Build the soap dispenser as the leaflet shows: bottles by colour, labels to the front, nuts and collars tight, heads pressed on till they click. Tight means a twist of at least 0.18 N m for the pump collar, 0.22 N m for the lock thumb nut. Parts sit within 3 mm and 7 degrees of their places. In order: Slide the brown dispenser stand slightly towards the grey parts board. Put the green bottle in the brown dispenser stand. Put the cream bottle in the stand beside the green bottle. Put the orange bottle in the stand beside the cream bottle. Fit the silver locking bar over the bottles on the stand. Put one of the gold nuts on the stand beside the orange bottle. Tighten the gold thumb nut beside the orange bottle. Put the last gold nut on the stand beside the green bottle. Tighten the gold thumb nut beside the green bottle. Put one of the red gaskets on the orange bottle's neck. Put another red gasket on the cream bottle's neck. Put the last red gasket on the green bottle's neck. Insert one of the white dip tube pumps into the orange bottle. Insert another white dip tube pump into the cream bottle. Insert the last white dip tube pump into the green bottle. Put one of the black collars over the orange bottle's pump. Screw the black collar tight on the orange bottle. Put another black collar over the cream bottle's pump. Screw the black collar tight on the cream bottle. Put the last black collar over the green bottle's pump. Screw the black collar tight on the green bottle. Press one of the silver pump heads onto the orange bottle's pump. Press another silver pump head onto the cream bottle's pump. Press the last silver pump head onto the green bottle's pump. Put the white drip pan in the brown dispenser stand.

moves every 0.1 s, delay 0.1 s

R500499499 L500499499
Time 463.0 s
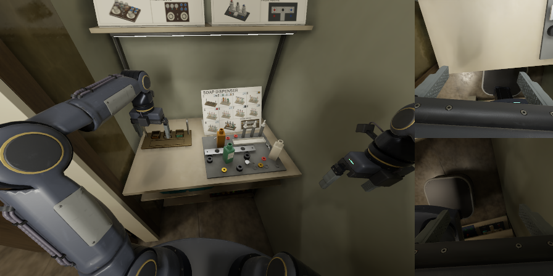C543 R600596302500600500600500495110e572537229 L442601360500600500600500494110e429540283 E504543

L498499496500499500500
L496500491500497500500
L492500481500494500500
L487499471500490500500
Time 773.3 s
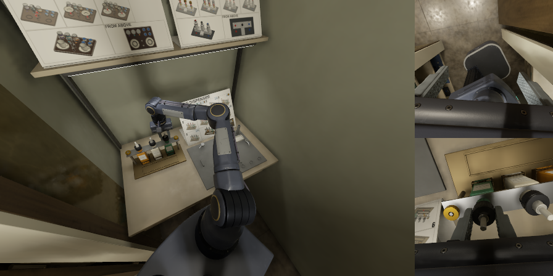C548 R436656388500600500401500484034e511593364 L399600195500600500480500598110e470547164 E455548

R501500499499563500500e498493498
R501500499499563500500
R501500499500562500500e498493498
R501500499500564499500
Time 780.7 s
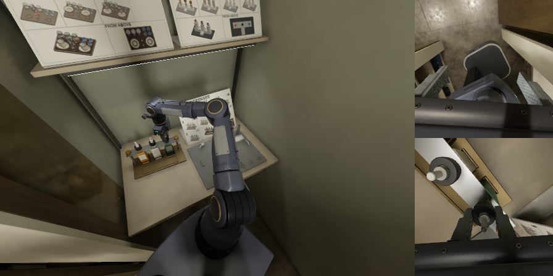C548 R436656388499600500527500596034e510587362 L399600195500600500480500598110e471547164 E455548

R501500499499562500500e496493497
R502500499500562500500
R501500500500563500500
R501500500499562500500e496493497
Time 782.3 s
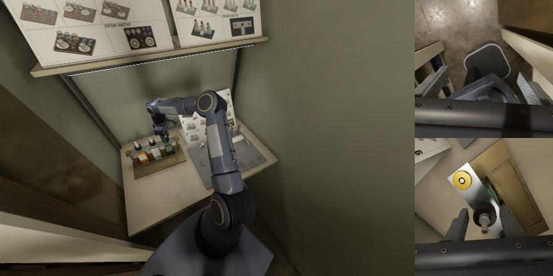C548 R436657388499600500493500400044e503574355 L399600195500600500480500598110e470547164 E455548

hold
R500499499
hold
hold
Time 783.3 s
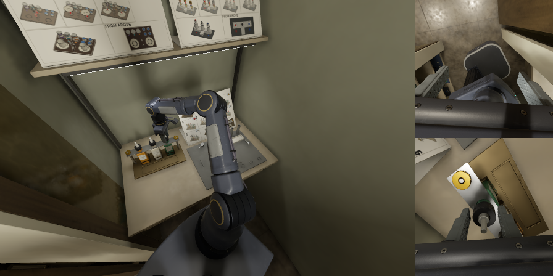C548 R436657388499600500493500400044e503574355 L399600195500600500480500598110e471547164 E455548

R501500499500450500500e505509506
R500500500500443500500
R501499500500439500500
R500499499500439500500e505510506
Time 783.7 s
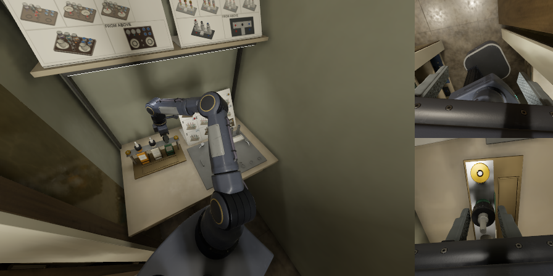C548 R436657388500600500553500416044e505577357 L399600195500600500480500598110e471547164 E455548

R501499499500438501500
R501500500500437501500
R501499500500438500500e504511505
R500499499500438500500
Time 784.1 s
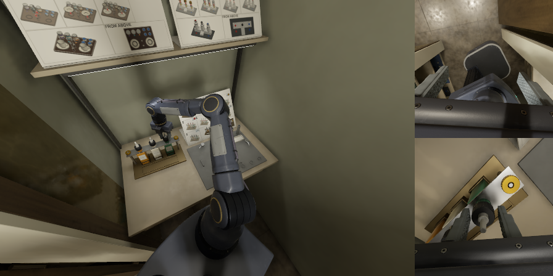C548 R436657388499600500600501497044e507582359 L399600195500600500480500598110e470547164 E455548

R501499499500438500500
R501500499500438500500e504510504
R501500499500438500500
R500499500500438501500
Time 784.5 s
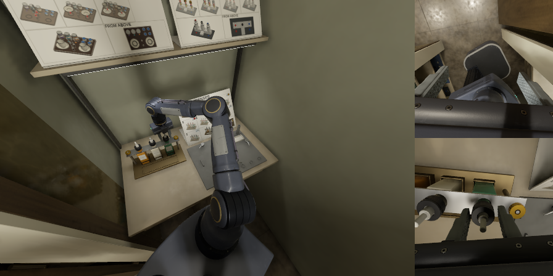C548 R436657388500600500574500567044e508584361 L399600195500600500480500598110e471547164 E455548

R501499500500437501500e504509504
R501500499501438501500
R500500499501438500500e502509503
R500499499501438500500
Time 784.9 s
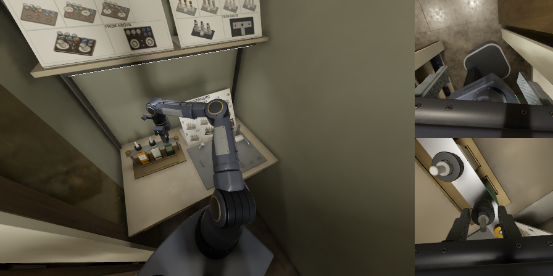C548 R436657388499600500496500600044e510588362 L399600195500600500480500598110e471547164 E455548

R501499499500438500500e502510503
R501499499500438500500
R501499499500438500500e501509503
R500499499500438501500
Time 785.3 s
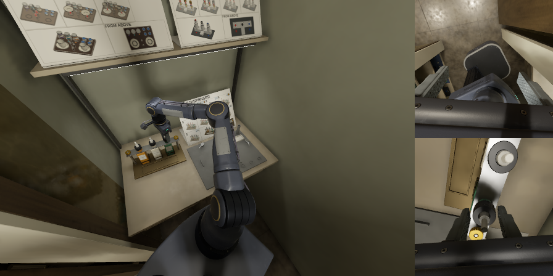C548 R436657388500600500414500552044e510592364 L399600195500600500480500598110e470547164 E455548

R500499500500446501500
R501499500500455501460e501507502
R501499499500473500460
R501500499500489500460
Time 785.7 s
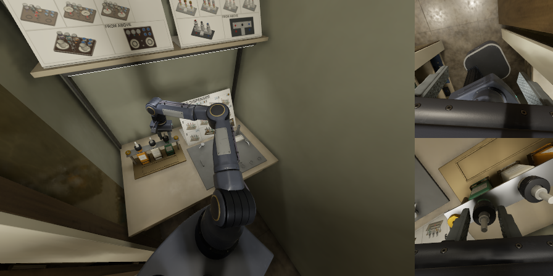C548 R436657388500600500401499489044e511594364 L399600195500600500480500598110e471547164 E455548

R500499499501498500460
hold
hold
hold
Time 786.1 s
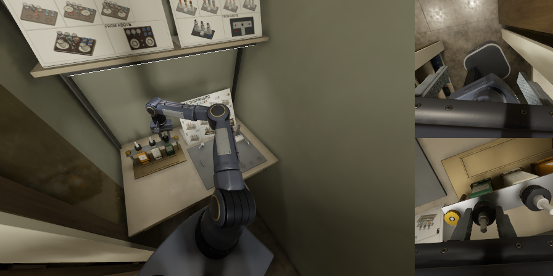C548 R436657388500600500402500479034e511594364 L399600195500600500480500598110e471547164 E455548

hold
R501499499500517500500
R501499499500536500500
R501499499500550500500e499495499
R501499499500557499500
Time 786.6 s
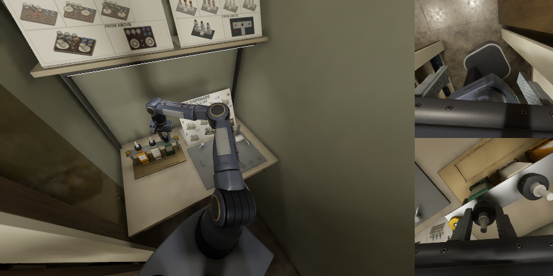C548 R436657388499600500401499511034e511593364 L399600195500600500480500598110e471547164 E455548

R501500499500560499500
R501500499500563499500e498493497
R501500499500563500500
R501500500499562500500e498494498
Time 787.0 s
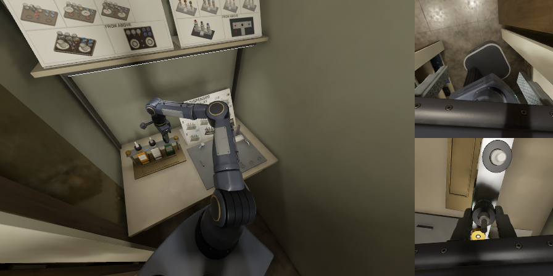C548 R436657388499600500452499587034e510590363 L399600195500600500480500598110e471547164 E455548

R501500500499563499500
R501500499499563499500e497494497
R501500499500561500500
R501500499500563500500e498493497
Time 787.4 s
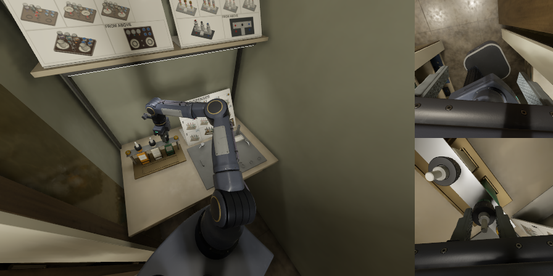C548 R436657388500600500527500596034e509587362 L399600195500600500480500598110e470547164 E455548

R501500500499562500500
R501500500499562500500
R501500500500561500500e496492497
R501500500500563500500
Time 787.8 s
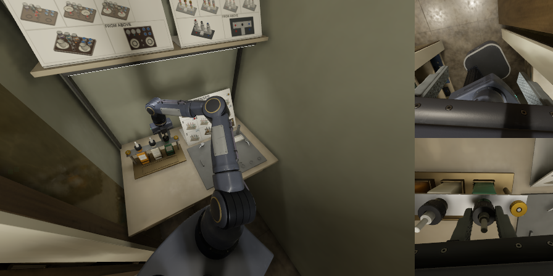C548 R436657388500600500591500541034e508583360 L399600195500600500480500598110e470547164 E455548

R501500500500561500500
R502500500500563500500e496492496
R502500500500563500500
R502500500499563500500
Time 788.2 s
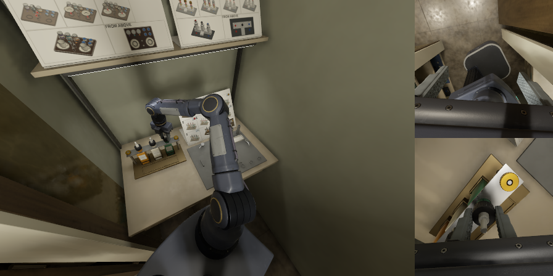C548 R436657388500600500590501457034e507580359 L399600195500600500480500598110e471547164 E455548

R502500500499563500500e495492495
R502500500500561499500
R502500500500554499500
R502500500500546499514e495494496
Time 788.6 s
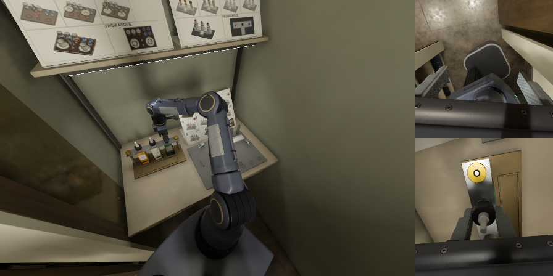C548 R436657388499600500517500401034e504575356 L399600195500600500480500598110e471547164 E455548

R502500499500527499509
hold
hold
hold
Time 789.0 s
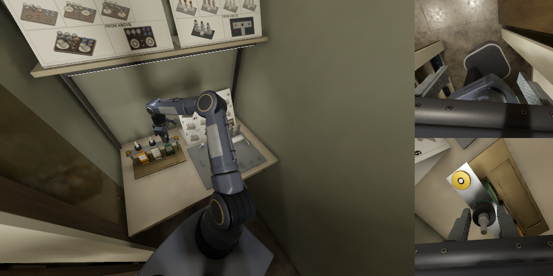C548 R436658388500600500493500400043e503574355 L399600195500600500480500598110e471547164 E455548

hold
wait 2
R500499500500483501500
R501499500500465501500
R501499500500451500500e505509506
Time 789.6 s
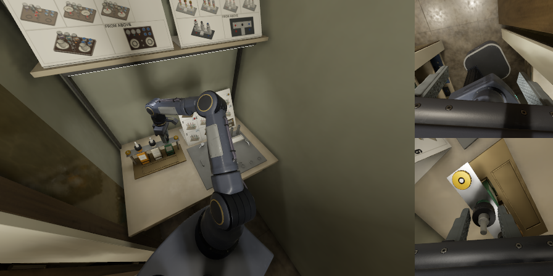C548 R436658388500600500501500400043e503575355 L399600195500600500480500598110e471547164 E455548

R501499499500442500500
R501500499500439500500
R501500499500439500500e506510505
R500499499500438501500
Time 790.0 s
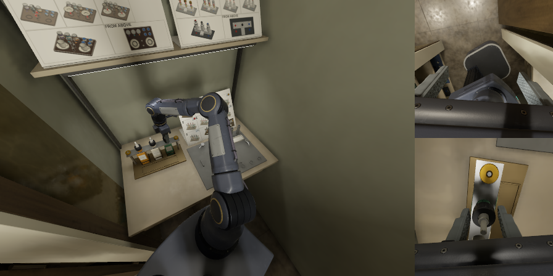C548 R436658388500600500570500428043e505578357 L399600195500600500480500598110e471547164 E455548

R501499500500438501500
R501499499500439500500e504510505
R501500499500437500500
R500499499500439500500
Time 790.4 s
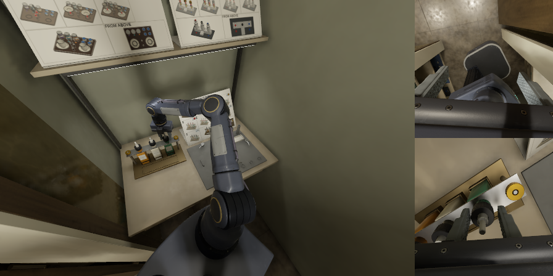C548 R436657388500600500598500519043e508583360 L399600195500600500480500598110e471547164 E455548

R500499500500438501500e502511505
R500499499501437501500
R501500499501439501500e504509504
R501499499500438500500
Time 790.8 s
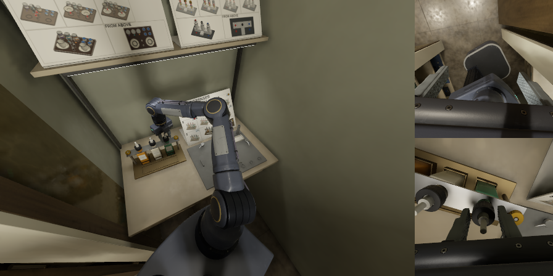C548 R436657388499600500558501582043e509586361 L399600195500600500480500598110e471547164 E455548

R501500499500439500500e501511504
R500499499500438500500
R501499499501438500500e502509503
R501499500501437501500
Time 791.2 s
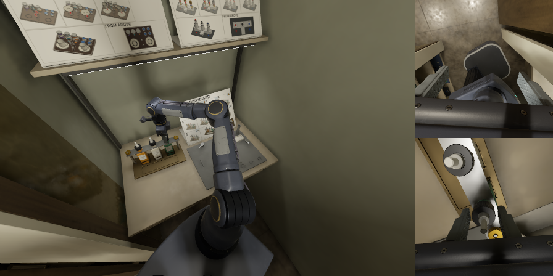C548 R436657388500600500475500597043e510589363 L399600195500600500480500598110e470547164 E455548

R501500500500437501500
R500499499500437500500e501510503
R500499499501439500500
R501500499500445501500
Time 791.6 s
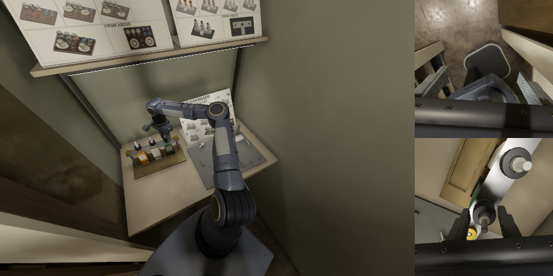C548 R436657388500600500405500531043e511594364 L399600195500600500480500598110e470547164 E455548

R501499499500456500460
R501499499500473500460
R500499499500489500460
hold
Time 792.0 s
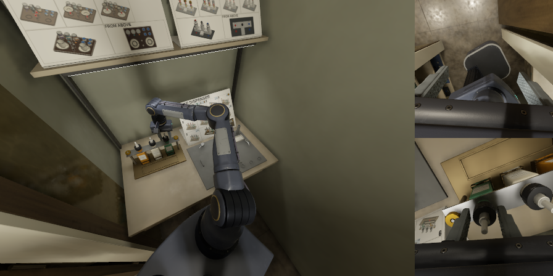C548 R436658388500600500402500479043e511594364 L399600195500600500480500598110e471547164 E455548

R500499500500500500464
hold
hold
hold
R501499500501518500500e501501500
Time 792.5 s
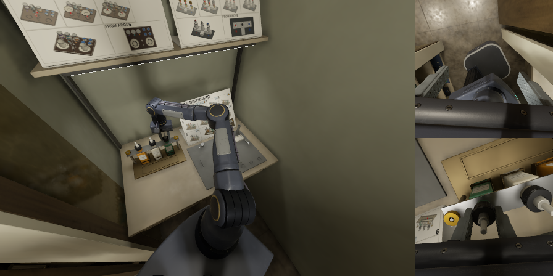C548 R436658388500600499402500479034e511594364 L399600195500600500480500598110e471547164 E455548

R501499500501536500500
R502499500500550500500
R502499500500556500500e499494499
R502499500500562499500
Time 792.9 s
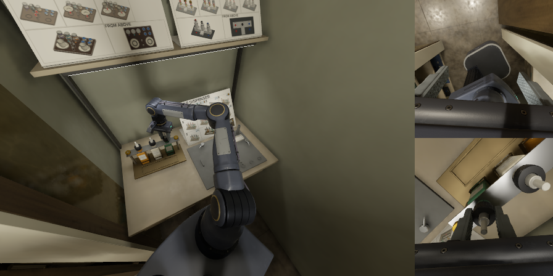C548 R436657388499600500405499530034e511593364 L399600195500600500480500598110e471547164 E455548

R502499500500563499500
R502500500500561499500e497494498
R502500499500561499500
R502500499500562499500
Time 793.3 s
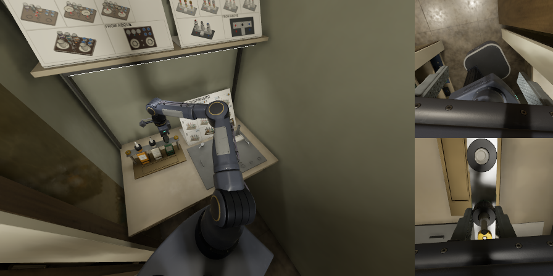C548 R436658388499600500471500596034e510590363 L399600195500600500480500598110e471547164 E455548

R502500499499563499500e497492497
R502500499499562499500
R502500499499563499500e496493497
R502500499499561499500
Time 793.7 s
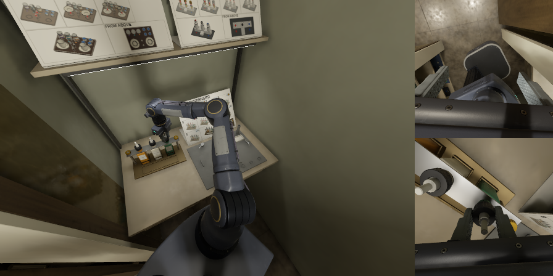C548 R436658388499600501548500588034e509587362 L399600195500600500480500598110e471547164 E455548

R502500499499561499500e496493497
R502500499499562500500
R502500499499563500500e496493497
R501500499499563500500
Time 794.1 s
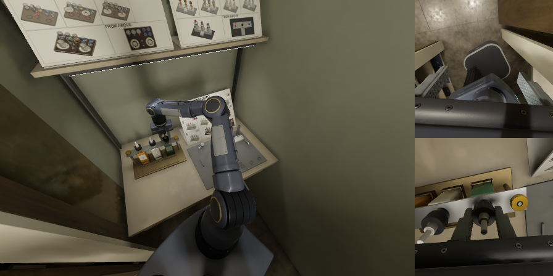C548 R436658388499600501598500521034e508583360 L399600195500600500480500598110e471547164 E455548

R501500499499562500500
R501499499499563500500e496491495
R502499499500562500500
R502499500500564499500e495492495
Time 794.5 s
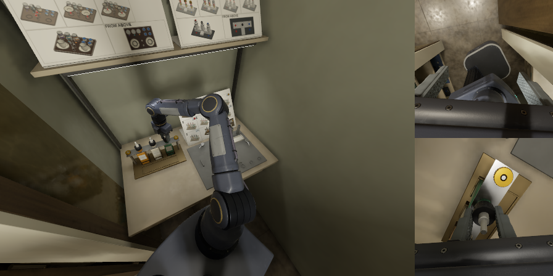C548 R436658388499600500572501431034e506578358 L399600195500600500480500598110e471547164 E455548

R502500500500562499500
R501499499500556500500
R501499499500547500500e496494496
R500499499500529500500
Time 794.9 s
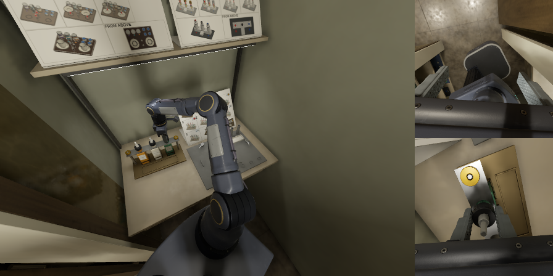C548 R436658388500600500503500400035e504575356 L399600195500600500480500598110e471547164 E455548

hold
hold
hold
R501499500500509500500
R501499500500514500500
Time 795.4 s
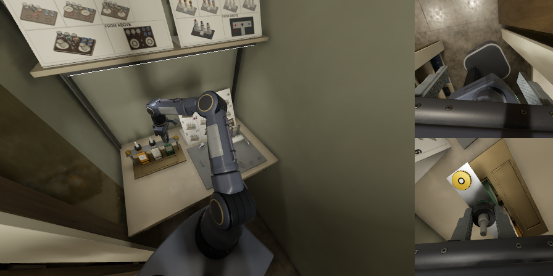C548 R436658388500600500495500400034e503575355 L399600195500600500480500598110e470547164 E455548

R501499500500513500500
hold
hold
R501499500500502500514
